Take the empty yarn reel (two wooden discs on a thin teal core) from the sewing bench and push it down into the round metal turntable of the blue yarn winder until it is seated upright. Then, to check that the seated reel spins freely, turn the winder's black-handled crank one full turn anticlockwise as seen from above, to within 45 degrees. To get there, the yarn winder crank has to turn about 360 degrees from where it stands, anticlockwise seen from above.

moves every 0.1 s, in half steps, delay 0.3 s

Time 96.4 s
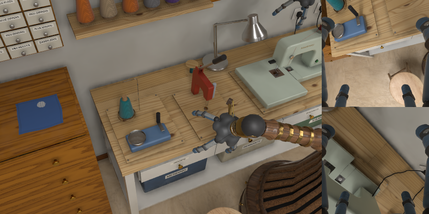C548 R691750655475590534591510540195t500390679i609500679m500609679r391500679e711734538 L554768451466579551568484571195t500610679i610500679m500390679r390500679e679734414

R501498498 L501500498
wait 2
L502498497e497500489
Le498500485
hold
R499498497504498498500 L507500504t500495500i495500500m500505500r505500500
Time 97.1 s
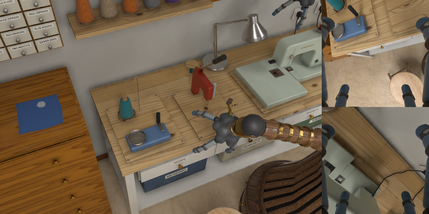C548 R691750655475591534591510540195t500390679i609500679m500609679r391500679e711734539 L553768451466579550568484572195t500610679i610500679m500390679r390500679e679734414

R493502503511492493500 L521498520t500490500i490500500m500510500r510500500e518498490
R490506505518486490500 L538498538t500489500i488500500m500512500r512500500
R491508504519486488500 L553498552t500491500i489500500m500511500r511500500
R491506504519486488500 L562496562500504504500t500494500i489500500m500511500r511500500
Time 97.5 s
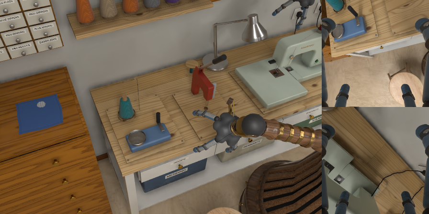C548 R691750655476590536591508542195t500390679i609500679m500609679r391500679e711734538 L554768452466579550568484572193t500606679i606500679m500394679r394500679e680734412

R491504504519486488500 L571496572498510511500t500495500i489500500m500511500r511500500
R493504503521486489500 L572498578496514514500t500494500i489500500m500511500r511500500
R493504503521484489500 L571500579495518516500t500493500i491500500m500509500r504500500
R492504502519484488500 L569502578496520518500t500492500i496500500m500504500r504500500
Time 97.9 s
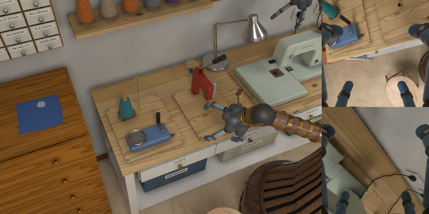C548 R688751657479587545585493552195t500390679i609500679m500609679r391500679e714734532 L566768465465579550570486570166t500594679i591500679m500409679r409500679e689732409

R492504502519486488500 L565504581495522520500t500492500i497500500m500503500r504500500
R492504502521486489500 L561506583493524522500t500499500i493500500m500507500r508500500
R493504500521486489500 L553510585494526525500t500502500i499500500m500501500r501500500
R494504501521486489500 L548514586494526525500t500497500r501500500
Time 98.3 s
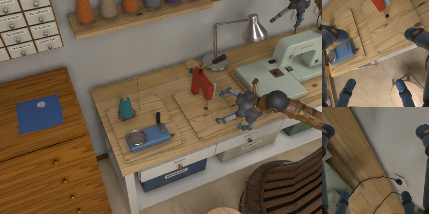C548 R687753659481581555577478559195t500390679i609500679m500609679r391500679e718735526 L582768483462577552580498560147t500585679i582500679m500418679r416500679e701729405

R493504503519484488500 L539518588493524522500t500492500i491500500m500509500r510500500
R492504502519484488500 L532520586493524522500t500498500i501500500m500499500r499500500
R492504502521486489500 L522522582493524522500t500499500r497500500
R492506502521486489500 L515522575496522518500t500501500
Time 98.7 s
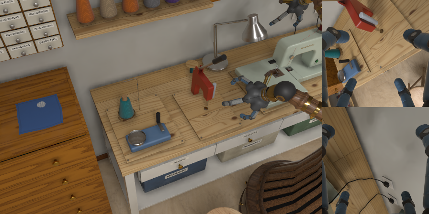C548 R685754660481574565568462563195t500390679i609500679m500609679r391500679e722734520 L592771503459573555588517544142t500582679i579500679m500421679r421500679e704727402

R491506504519486488500 L509520562498518515500
R490506505518486490500 L504518550497514512500
R489508507513492494500 L502514539498510511500
R491504506507496497500 L500508526499508506500
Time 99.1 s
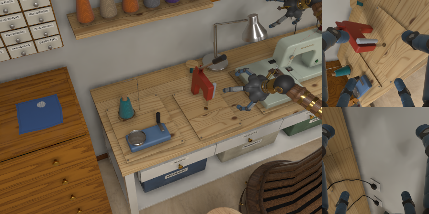C548 R683755662480566572556447564195t500390679i609500679m500609679r391500679e727734515 L597776521458570558591532527140t500580679i580500679m500420679r420500679e698730403

R496500502 L504504509
hold
L500500496502500501500
hold
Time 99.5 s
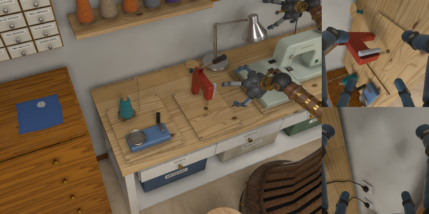C548 R680757664478561576550440563195t500390679i609500679m500609679r391500679e728733514 L597778529458568560590539520141t500580679i580500679m500420679r420500679e692731405

hold
L501498498
hold
R500496496 L502496497
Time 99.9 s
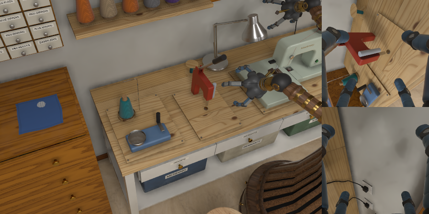C548 R680757664478561576550440563195t500390679i609500679m500609679r391500679e728733514 L597779529457568560590539520141t500580679i580500679m500420679r420500679e692731405

hold
R503496495
hold
hold
hold
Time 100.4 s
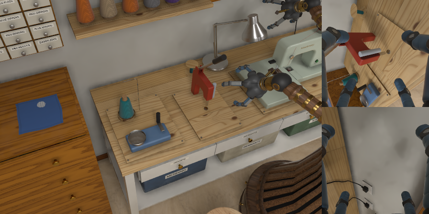C548 R680756664478561576550440563195t500390679i609500679m500609679r391500679e728733513 L597778529457568560590539520141t500580679i580500679m500420679r420500679e692731405

hold
L500498496
Re499510502 Le498510499
Re498518503 Le497518501
Re497520505 Le498520503
Re494522506 L501496498e498520503
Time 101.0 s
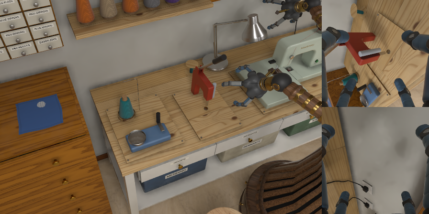C548 R680756664478561576550440563195t500390679i609500679m500609679r391500679e728733513 L597778529457568560590539520141t500580679i580500679m500420679r420500679e692731405

Re494526506 Le496524502
R501496498e495530508 Le496528502
Re495532508 Le496532502
Re492536509 Le495536504
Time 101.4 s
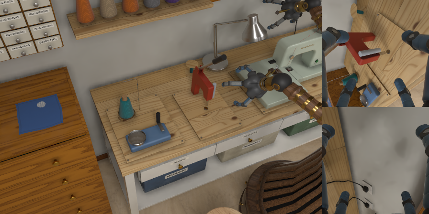C548 R680756664478561576550440563195t500390679i609500679m500609679r391500679e727737514 L597778529457568560590539520141t500580679i580500679m500420679r420500679e692735405

Re491538511 L501496498e494538506
Re490540513 Le492540505
R499496497e487542513 Le492542505
Re486544515 Le491544506
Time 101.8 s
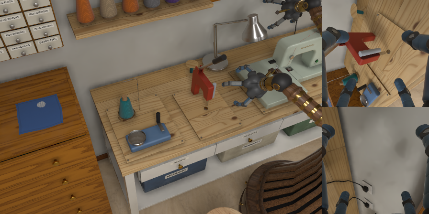C548 R680756664478561576550440563195t500390679i609500679m500609679r391500679e726744516 L597778529457568560590539520141t500580679i580500679m500420679r420500679e692742405

Re487544518 Le489544507
Re487544518 Le489544507
Re484542518 Le488544509
Re484542518 L499498497e485544509
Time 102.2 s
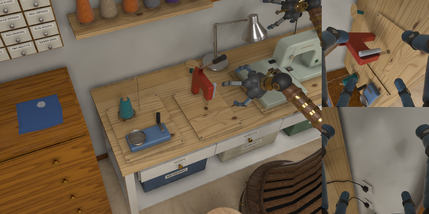C548 R680756664478561576550440563195t500390679i609500679m500609679r391500679e724754519 L597778529457568560590539520141t500580679i580500679m500420679r420500679e691751406

Re483542520 Le483544508
Re482542522 Le483544508
Re481542523 Le482544510
Re480542525 Le481544512
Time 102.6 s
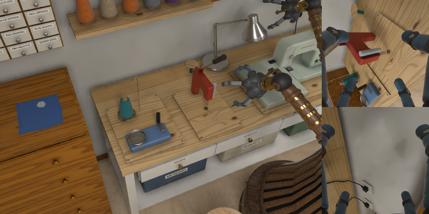C548 R680756664478561576550440563195t500390679i609500679m500609679r391500679e721763523 L597778529457568560590539520141t500580679i580500679m500420679r420500679e688761408

Re480540525 Le480544513
Re479540527 Le478544512
R502498497e477540526 Le475544513
Re476538527 L501500498e474544515
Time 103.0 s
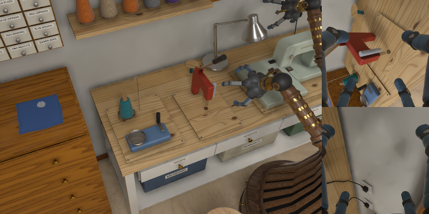C548 R680756664478561576550440563195t500390679i609500679m500609679r391500679e717772527 L597778529457568560590539520141t500580679i580500679m500420679r420500679e685771410

Re477538530 Le474544515
Re479532527 Le475538513
R501500498e482524522 Le479528511
Re487518518 Le483522508
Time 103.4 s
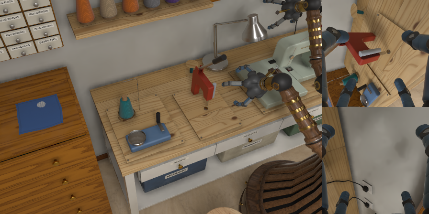C548 R680756664478561576550440562195t500390679i609500679m500609679r391500679e712781533 L597778529457568560590539520141t500580679i580500679m500420679r420500679e680780412

Re490514513 Le486518508
L502502497
Re493508507 Le492510505
hold
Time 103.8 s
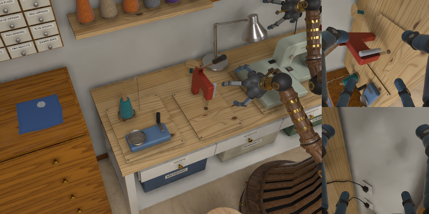C548 R680756664478561576550440563195t500390679i609500679m500609679r391500679e709787538 L597778529457568560590539520141t500580679i580500679m500420679r420500679e676787414

hold
hold
hold
hold
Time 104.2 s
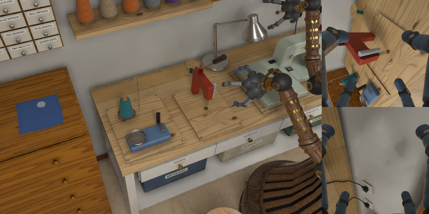C548 R680756664478561576550440562195t500390679i609500679m500609679r391500679e707788540 L597778529457568560590539520141t500580679i580500679m500420679r420500679e675789415

L508500521
L515502547499502502500
L519506568499506506500
L519510583500508507500
L511520592501510510500
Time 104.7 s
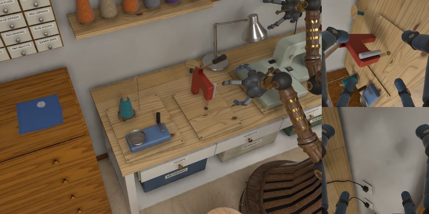C548 R680756664478561576550440562195t500390679i609500679m500609679r391500679e707788540 L598778532457568560590539520141t500580679i580500679m500420679r420500679e674789416

L499530596500512512500
L487538596500514514500
L479542595500516514500
L473544592502516513500
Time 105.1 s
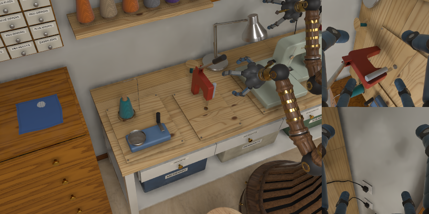C548 R680756664478561576550440563195t500390679i609500679m500609679r391500679e707788540 L601782552457566562588545514141t500580679i580500679m500420679r420500679e663789423

L469546587500514512500
L466548585501512510500
L465546587500510507500
L461544586500506504500
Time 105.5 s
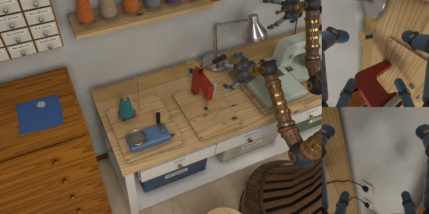C548 R680756664478561576550440563195t500390679i609500679m500609679r391500679e707788540 L596792573457562565584554505141t500580679i580500679m500420679r420500679e651787432

L453538586498504503500
L445532584e431454573
L440524581499500497500e434446576
L430510572499498494500e439438580
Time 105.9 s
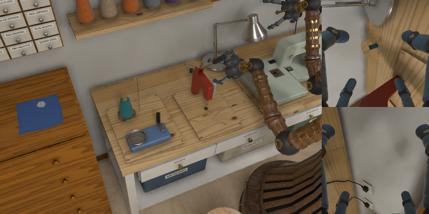C548 R680756664478561576550440562195t500390679i609500679m500609679r391500679e707788539 L587802593457561567581558499141t500580679i580500679m500420679r420500679e638782444

L422496565499498494500e444434578
L420486554499496494500e449434570
L422480541499496494500
L432476530500498496500
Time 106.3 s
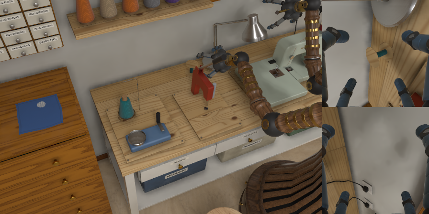C548 R680756664478561576550440563195t500390679i609500679m500609679r391500679e707788539 L572807611457562565582557500141t500580679i580500679m500420679r420500679e624770460

L443478523
L457482516501498498500
L468484510
L483490504
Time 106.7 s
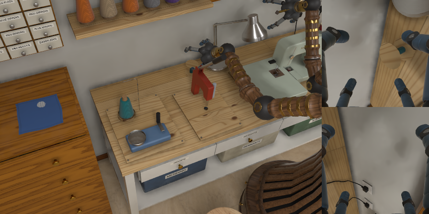C548 R680756664478561576550440563195t500390679i609500679m500609679r391500679e707789539 L557803621457564564584555501141t500580679i580500679m500420679r420500679e615757474

L496496500
hold
hold
hold
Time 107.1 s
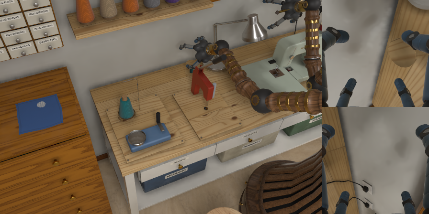C548 R680756664478561576550440563195t500390679i609500679m500609679r391500679e707789539 L551801623457564563584554502141t500580679i580500679m500420679r420500679e612751478

hold
L501514506
L500530512500502500500
L497534512
L495532511t500496500i498500500m500502500r502500500
L495526508t500491500i492500500m500508500r508500500
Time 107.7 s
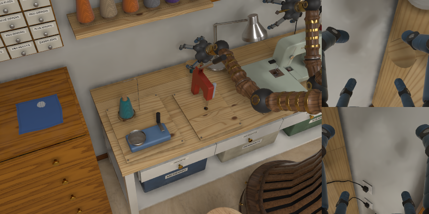C548 R680756664478561576550440563195t500390679i609500679m500609679r391500679e707789539 L551803624457564564584554502141t500580679i580500679m500420679r420500679e613751480

L495520504t500488500i489500500m500512500r512500500
L499508502i488500500m500512500r512500500
Lt500490500i488500500m500512500r512500500
Lt500499500i498500500m500502500r502500500
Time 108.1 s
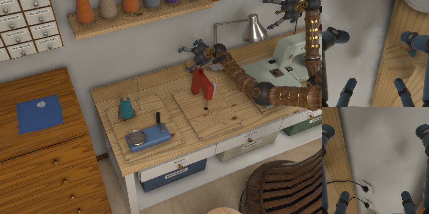C548 R680757664478561576550440563195t500390679i609500679m500609679r391500679e707789539 L549810627458564564584554501134t500576679i578500679m500422679r422500679e614746485

Lt500496499i495500499m500506499r506500499
Lt500494499i493500499m500507499r509501499
Lt500494499
Lt500492499i492500499m500508499r510502499
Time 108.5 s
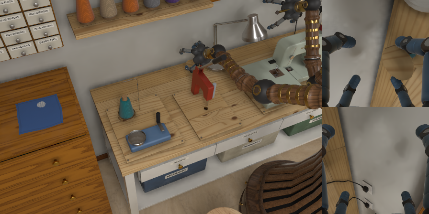C548 R680756664478561576550440563195t500390679i609500679m500609679r391500679e707789539 L549812628458564564584554501111t500566679i565500679m500436679r434499679e614745486

Lt500491499i494500499m500506499r510504499
Li495500499m500505499
L501494494r510506499
hold
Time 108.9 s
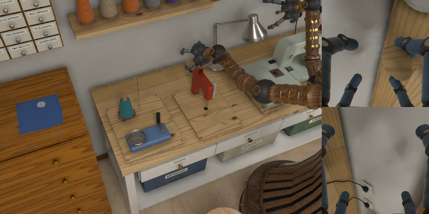C548 R680756664478561576550440563195t500390679i609500679m500609679r391500679e707789539 L549812628458564564584554501101t500564679i558500678m500443678r437497679e614745486

Lt500494499i501500500m500499500r509507498
Lt500495499i502500501m500498501r508507499
Li503500501m500497501r507507499
L502488497
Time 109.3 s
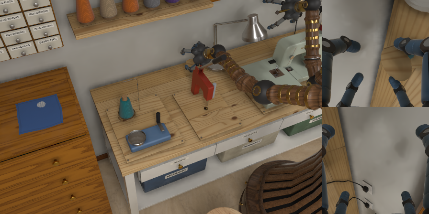C548 R680756664478561576550440563195t500390679i609500679m500609679r391500679e707789539 L549812628458564564584554501095t500562679i553500677m500447677r437496679e614745486

L502470497t500494499i501500500m500499500r508507499
L505450492t500493499i498500499m500502499r510507498
L511430486
L516418477e486516470
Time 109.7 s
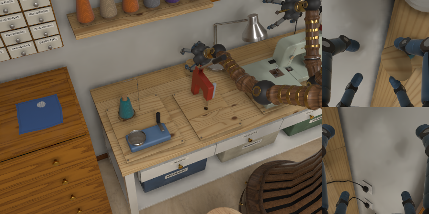C548 R680757664478561576550440563195t500390679i609500679m500609679r391500679e707789539 L549810628458564564584554501098t500563679i556500678m500445678r437497679e614746486

L525408468e484520464
L530402462501500503500m500501500
L534404460501502503500
L533404459
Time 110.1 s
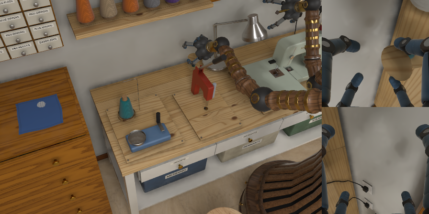C548 R680756664478561576550440563195t500390679i609500679m500609679r391500679e707788539 L552795624458564564584554501096t500563679i554500677m500447677r437497679e612750480

L532404456499500502500
L531404454500500504500
L523406448e487502483
L513408442499502502500
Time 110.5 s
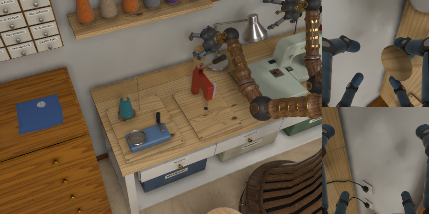C548 R680756664478561576550440563195t500390679i609500679m500609679r391500679e707789539 L559774615457563565583556501096t500563679i554500677m500447677r437497679e611756472

L500412436499502502500
L488418429501502503500
L477424424501500503500
L466432422501500503500
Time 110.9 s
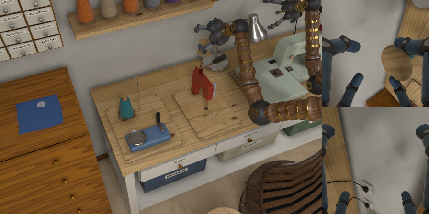C548 R680756664478561576550440563195t500390679i609500679m500609679r391500679e707788539 L563754604456562565582558500096t500563679i554500677m500447677r437497679e609758467

L457438421e470494469
L449446419500498500500e468492468
L443450417502496501500e471494470
L439456420503494499500e474496470
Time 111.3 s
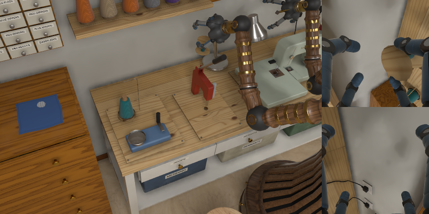C548 R680756664478561576550440563195t500390679i609500679m500609679r391500679e707788539 L557738588455560566580560500096t500563679i554500677m500447677r437497679e605759461

L436460420503492499500e474494470
L433466418501492498500
L430474419502490497500
L430480419505490496500
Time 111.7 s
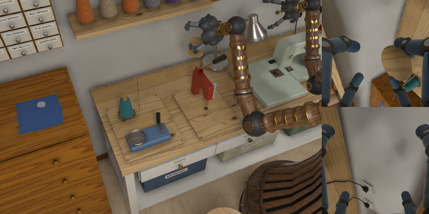C548 R680756664478561576550440563195t500390679i609500679m500609679r391500679e707789539 L544728570453559566580560503096t500563679i554500677m500447677r437497679e599758453

L431488417505490496500
L430498416505490496500
L429506418503488495500
L431516422503488495500e494506461
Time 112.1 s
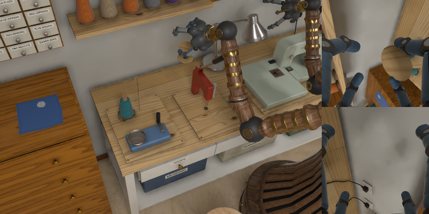C548 R680756664478561576550440563195t500390679i609500679m500609679r391500679e707788540 L528723553450559564581558511096t500563679i554500677m500447677r437497679e595758446

L433526423503486495500e498510461
L434536424504486493500
L436542425504488493500
L438550429503488495500
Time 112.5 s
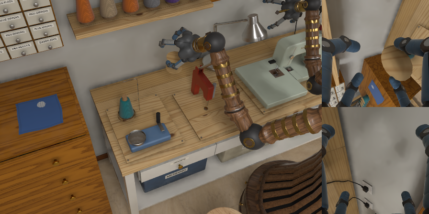C548 R680756664478561576550440563195t500390679i609500679m500609679r391500679e707788540 L512726536447559561582554519096t500563679i554500677m500447677r437497679e594760438

L442558434503486495500
L444564435504486493500
L448570439504488493500
L449574442503488495500
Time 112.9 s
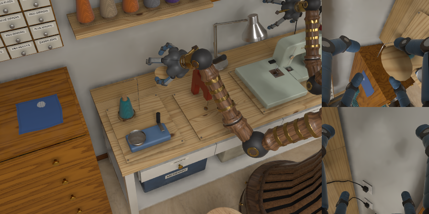C548 R680756664478561576550440563195t500390679i609500679m500609679r391500679e707788540 L498736520444560558582549528096t500563679i554500677m500447677r437497679e596763430

L452576444503488495500
L452576444503488495500
L452576444503490495500e507508478
L455578448502492497500e504504479
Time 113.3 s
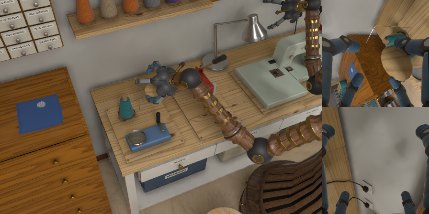C548 R680756664478561576550440563195t500390679i609500679m500609679r391500679e707788540 L486753507443561554582544537096t500563679i554500677m500447677r437497679e600767426

L453576447502492497500
L457572452502492497500
L464566456501494498500
L472560466
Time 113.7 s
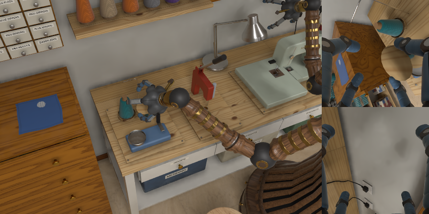C548 R680756664478561576550440563195t500390679i609500679m500609679r391500679e707788540 L475770496441562552581540543096t500563679i554500677m500447677r437497679e603770421

L479552473
L487544483
L495534490
L500522496
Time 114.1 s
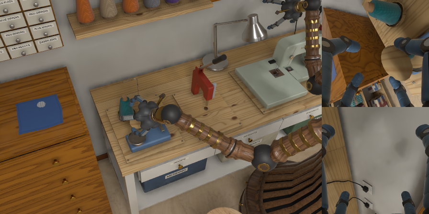C548 R680756664478561576550440563195t500390679i609500679m500609679r391500679e707788539 L467785487441563550580538546096t500563679i554500677m500447677r437497679e603770419

hold
hold
hold
hold
